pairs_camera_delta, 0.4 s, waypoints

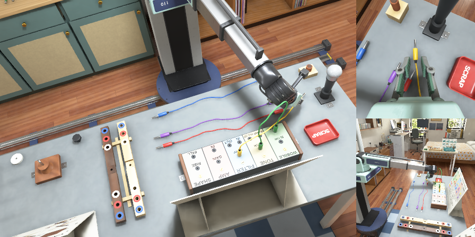R 450 -76 1240, 53 4 84, 70 54 -47, 26. Base. Camera 1903, -14 -54 -83

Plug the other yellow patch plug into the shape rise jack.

position x=+21 y=+5 z=+37 rotation rx=-0.1 ry=-0.5 rz=-0.8 | base forward=+0 left=+0 turn_left=+0.0
